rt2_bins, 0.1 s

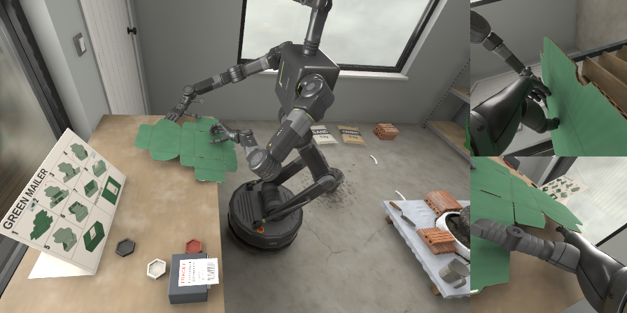R 589 -193 772, 17 31 -93, 46 82 35, 96, tips 122 1 32, 26 141 99, 4 153 102, -18 144 98, -38 123 85. L 394 -31 820, 90 -9 -43, 8 100 -5, 52, tips 15 -13 124, 20 -80 126, 4 -81 125, -12 -81 122, -27 -83 109. Base. Camera 448 1030 1624, -13 -74 -66, -99 10 9

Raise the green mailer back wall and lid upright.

0 127 129 144 127 130 136 0 128 128 128 129 129 128 128 128 128 128 128 128 128 128 128 128 128 124 128 128 128 116 128 128 128 128 128 128 128 128 128 128 128 128 128 128 128 128 128 128
